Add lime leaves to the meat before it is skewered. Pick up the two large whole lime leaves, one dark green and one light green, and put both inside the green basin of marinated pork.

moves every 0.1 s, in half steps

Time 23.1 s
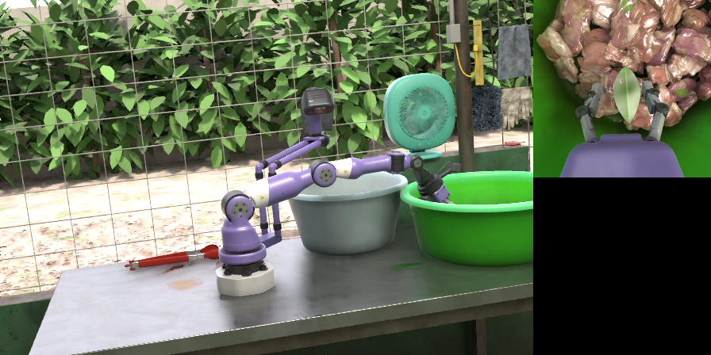C511 R620633707552584515541490409060

hold
hold
R494486499
R485472496
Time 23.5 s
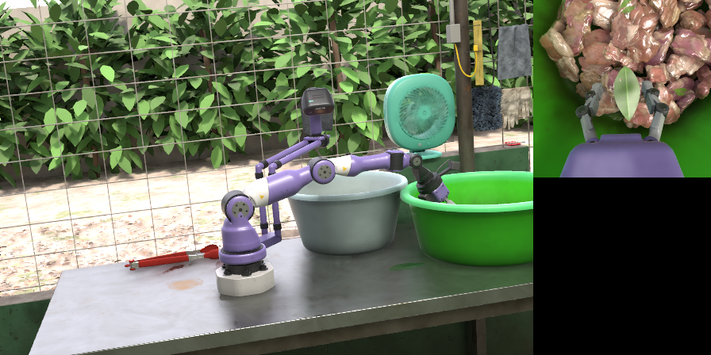C511 R619630706552584515541490409060

R472454490
R461438484502502500460
R452430479502502500460
R445426473502502500460
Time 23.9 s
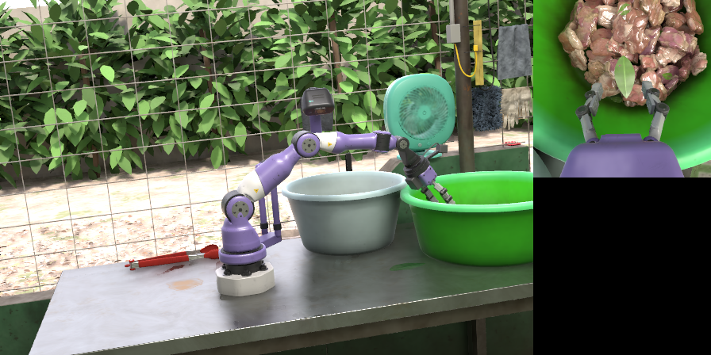C511 R610617703553583515540491409060

R438428468504502501500
R433436462504504501500
R430448455502504500465
R425464451504504499500
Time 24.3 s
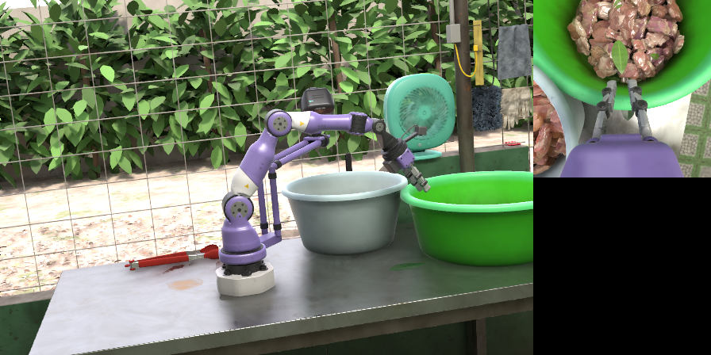C511 R597604695554582516538493408020

R425492447504504501500
R426522445504504501500
R437552451504504501500
R451574461504504501500
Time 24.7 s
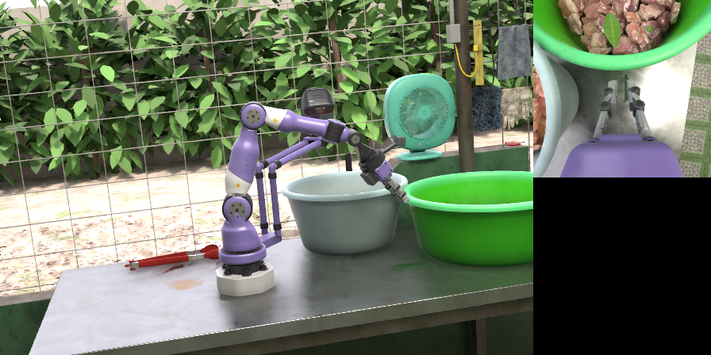C511 R580610683556581518535497406015

R463588472504506499500
R472594480504504499500
R483592484502502500500
R488582490502504500500
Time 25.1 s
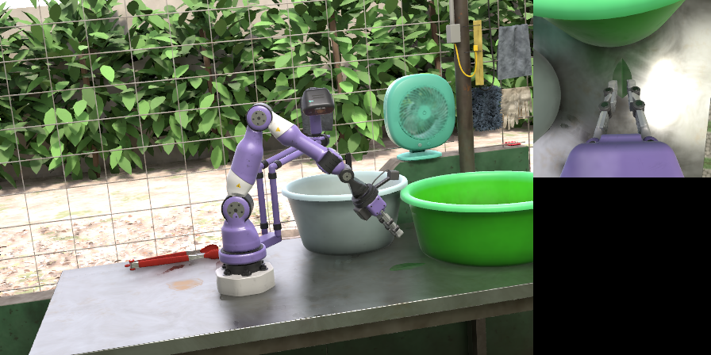C511 R574631679557580518532499405015

R491570495
R496556499
R498540498502500502500
R500526500
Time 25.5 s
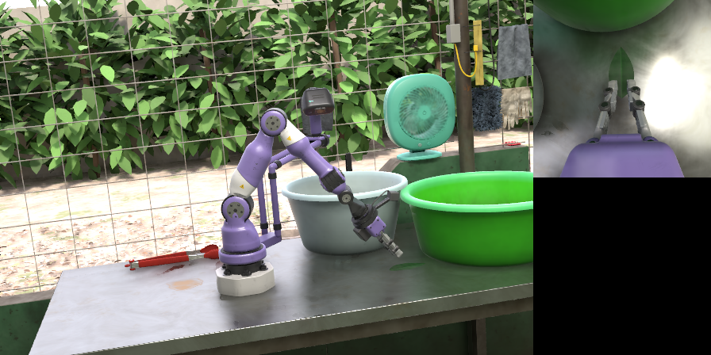C511 R574642678557580519531501405015

R500512500500500500500
hold
hold
hold
R509514507
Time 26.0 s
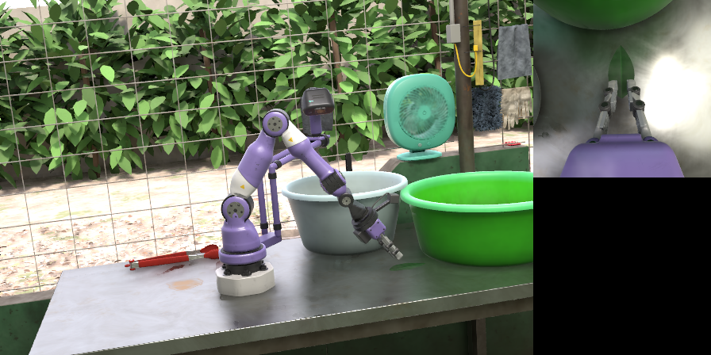C511 R574643678557580519531500405015

R516528512
R514528510
R511520504
R506512501
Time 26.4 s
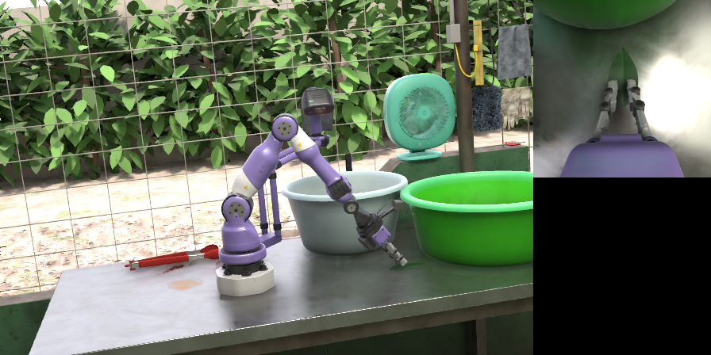C511 R576648680557580519531500405015

R502508502
hold
hold
R495502497
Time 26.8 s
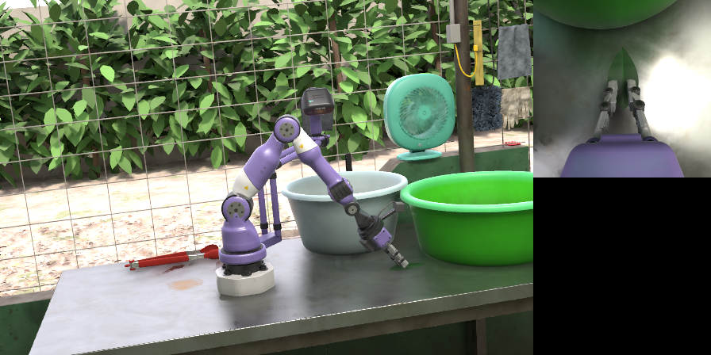C511 R577649680557580519531500405015

R491502493
R482502489
R473502486
R467502483
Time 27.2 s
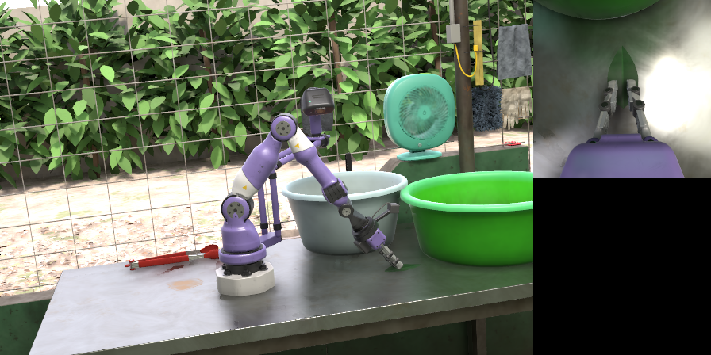C511 R573649678558579519531500405015

R464502478
R462502478
R500500500500500500500
hold
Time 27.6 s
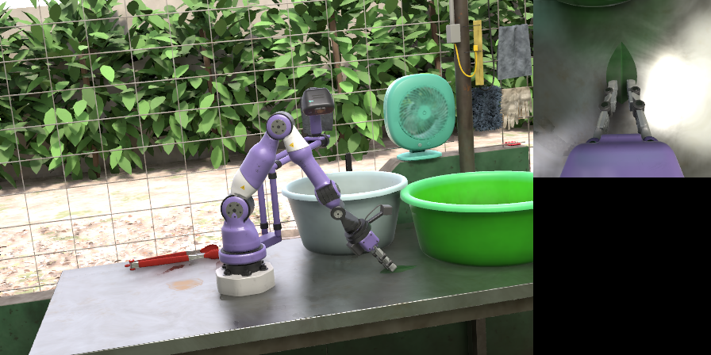C511 R569649676558579519531500405015

hold
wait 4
R500502500
R496502499498500502500
R493502495
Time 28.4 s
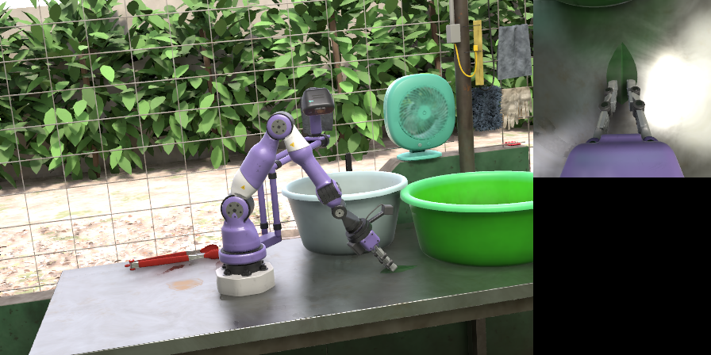C511 R569649675557580519531500405015

R491502493500500500500
R487502494
R485502494
R485502492
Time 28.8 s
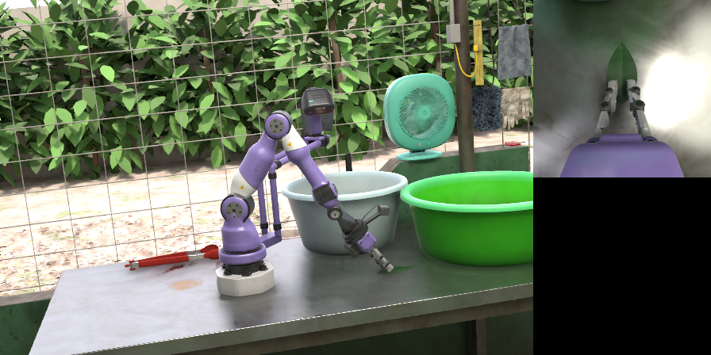C511 R566649674558580519531500405015

R485502492
R482502491
R482502491
R485502492
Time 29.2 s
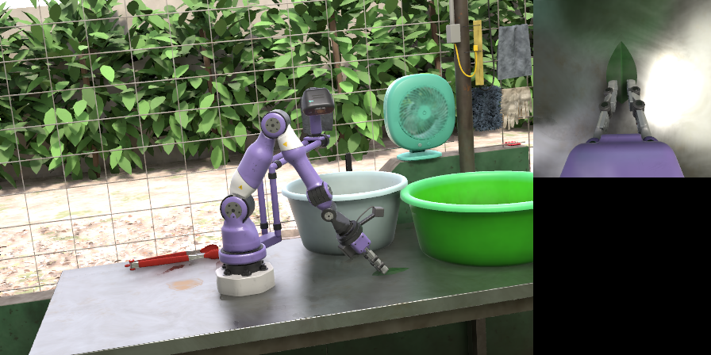C511 R563649672558580519531500405015

R487502494
R487502494
R489502494
R491502495
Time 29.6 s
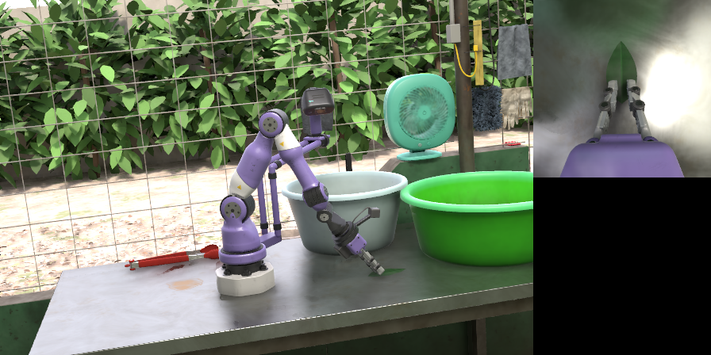C511 R560649671558580519531500405015

R495500497
R498496498
R500488500
R502484500500500502540
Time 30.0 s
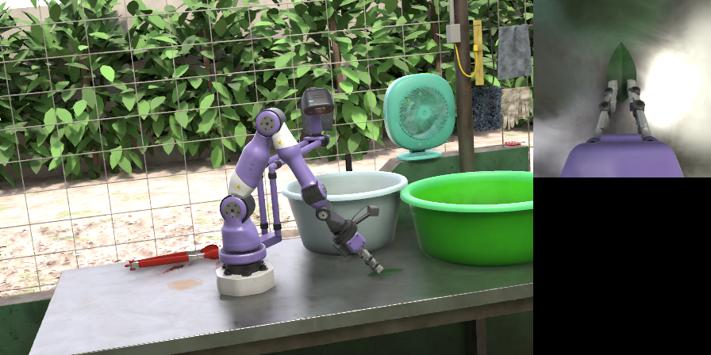C511 R560648671557580519531500405015

R509482503497500507540
R517482505496502513540
R522486509495502521540
R524492508492504526532
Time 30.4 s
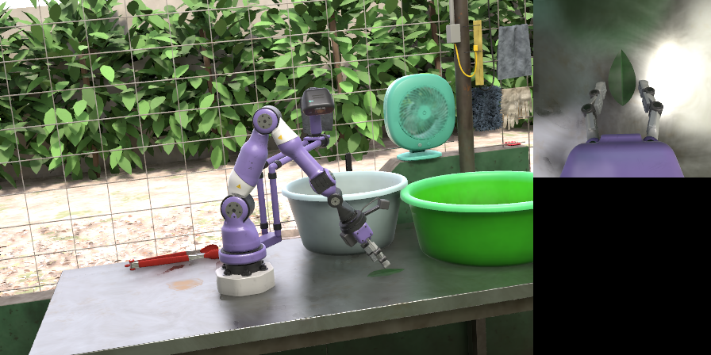C511 R563644672547587515530501405054

R522496509492504524500
R519498507493502521500
R517500505495502519500
R515502504494502515500
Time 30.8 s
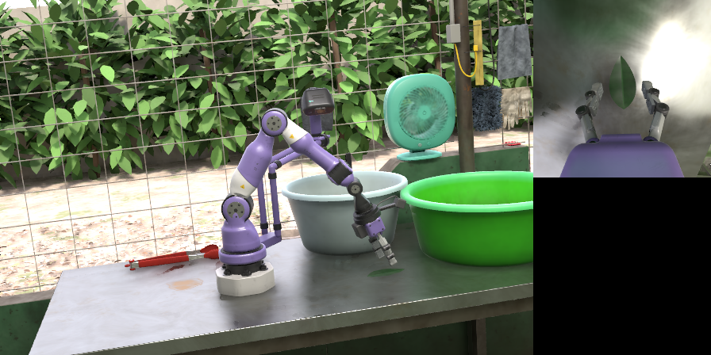C511 R568644673532594510528501404060

R511502504495502509500
R507502503499500504500
R504502501500500502500
hold
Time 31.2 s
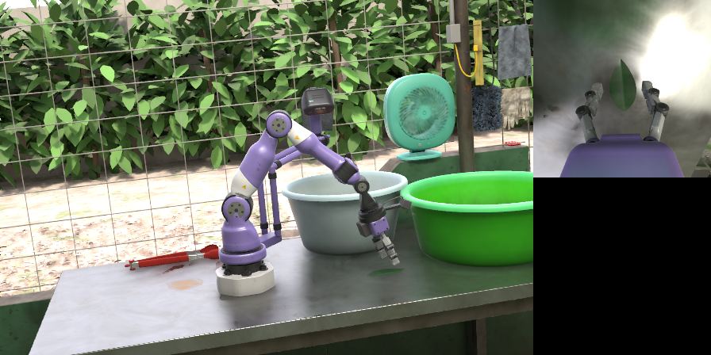C511 R569644674529595508527500404060

hold
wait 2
R500512502
R500522502500498500500
R498526500
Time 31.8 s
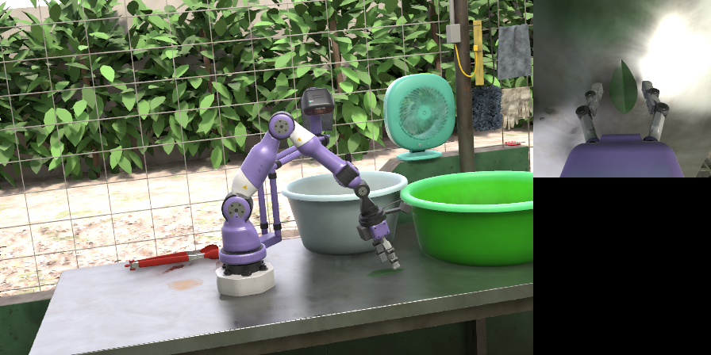C511 R569648674529595508528500404060

R500526500500498500500
R500520500
R500512500
hold
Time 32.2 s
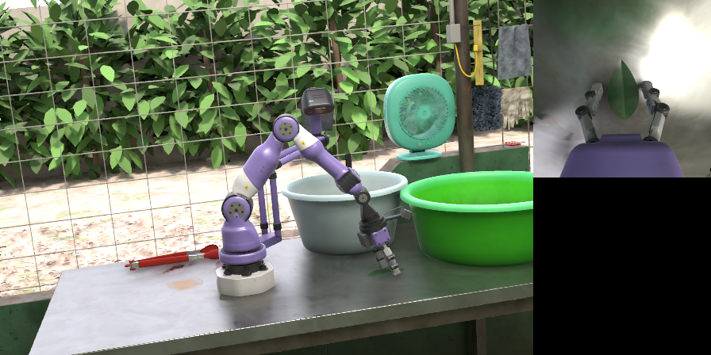C511 R569651674529595509528500404061

hold
R500504500
hold
hold
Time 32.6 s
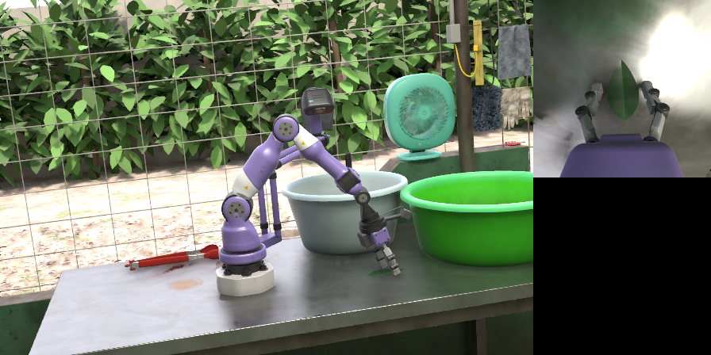C511 R569651674529595509528500404061

R500498500
R500496500498498500490
R500496500500498500485
R500498500500500500500
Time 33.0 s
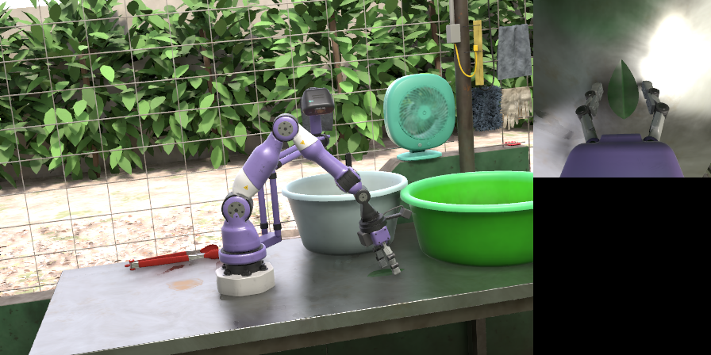C511 R569651674528595509529500404060

hold
hold
hold
hold
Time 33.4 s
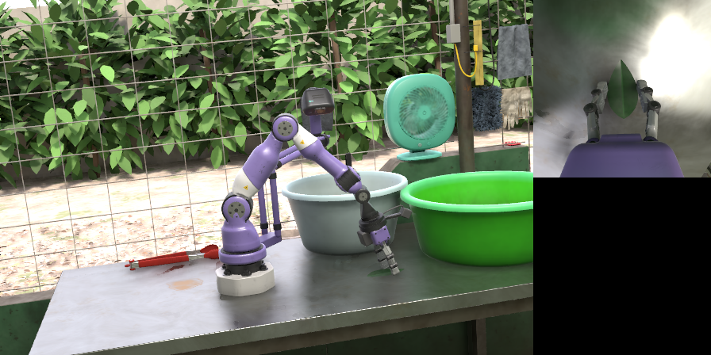C511 R569650674528596509529500404046

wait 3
R500498500
R500494500
R500488500
R500484500
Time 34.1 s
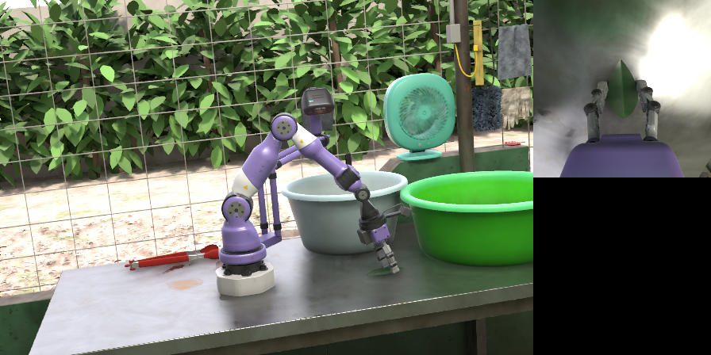C511 R569649674528596508529500404046

R500484500
R500488500
R500494500
hold
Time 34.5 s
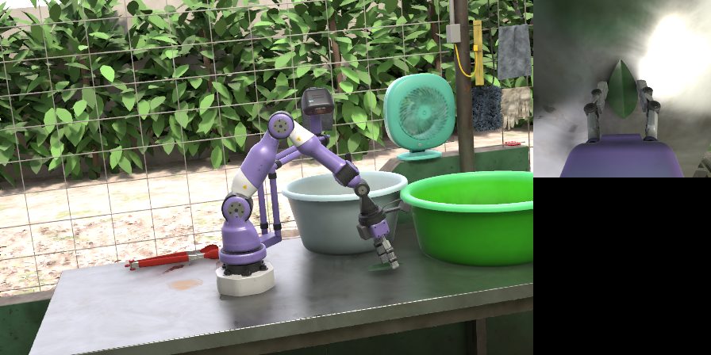C511 R569646674528596508529500404046

hold
R500484500
R502462500
R502440502
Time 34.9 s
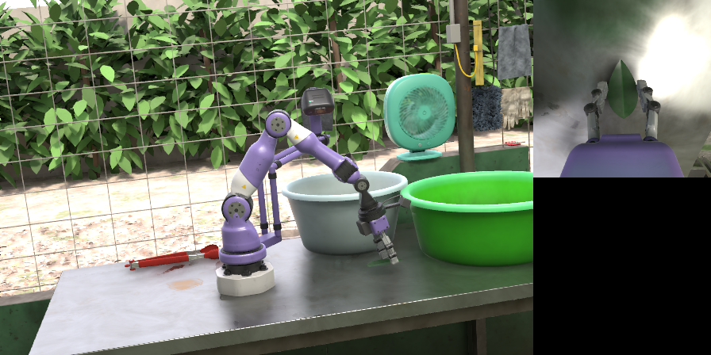C511 R569644674528596508529500404046

R505420505
R510406509
R512398510500498500500
R516396514502496500500
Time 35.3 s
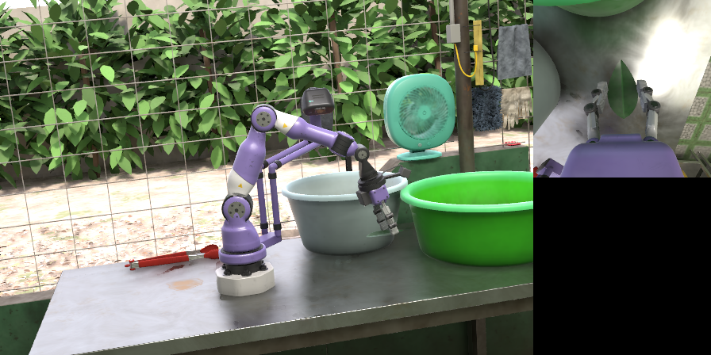C511 R571622675529595508530499405046

R521398519502496498500
R528400524497496494500
R537402528493496493500
R546410535494496491500
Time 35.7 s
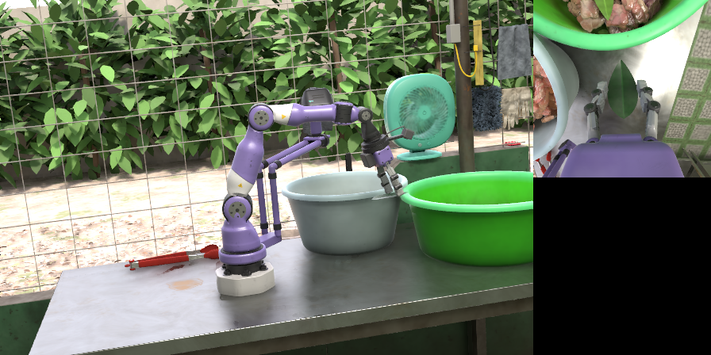C511 R577599680532595507533496406046

R555422542496494490500
R567448550498492490500
R578476558500490490500
R580512558500490490500
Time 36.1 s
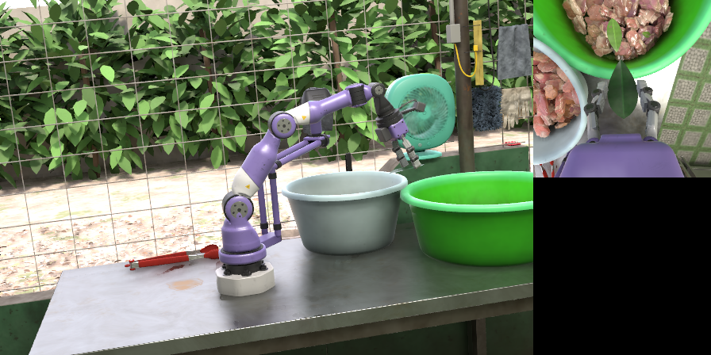C511 R589587689537593507537492407046

R575546553502492489500
R570568545504494489500
R563582538504496489500
R554592534505496491500
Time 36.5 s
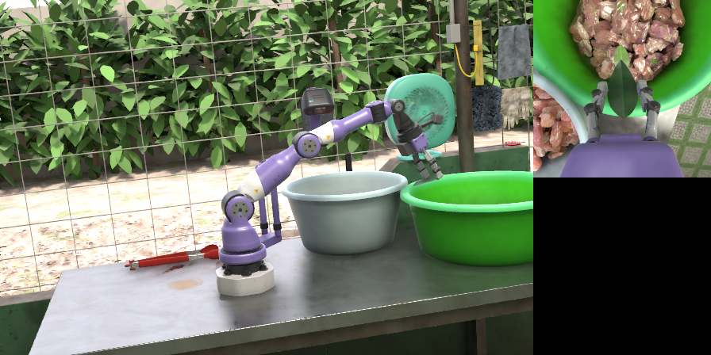C511 R604598700542590510541491409046

R547596527505498493500
R540596520503500493500
R533592515499500494500
R526582512
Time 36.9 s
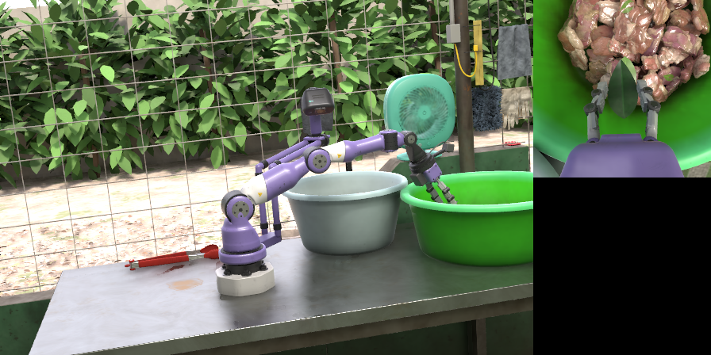C511 R614621705547588512542491410046

R519566507
R513550504
R509536503502500498515
R504520501
